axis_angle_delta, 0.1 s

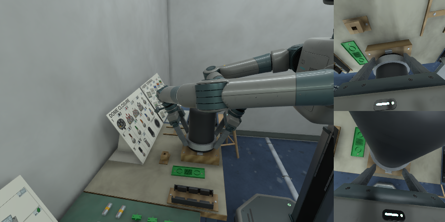R 460 9 84, 41 -1 -91, 0 -100 1, 98. L 608 8 85, -42 1 -91, -1 -100 -1, 105. Base. Camera 522 797 601, 21 -89 -41, -98 -21 -4

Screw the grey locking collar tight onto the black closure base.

right position: 0.4 0.1 0.0; rotation: 0.76 -0.65 0.05 1.0; gripper: 12.8
left position: -0.4 -0.2 -0.1; rotation: -0.31 0.85 -0.44 0.8; gripper: 12.8
base: 0.0 0.0 0.0
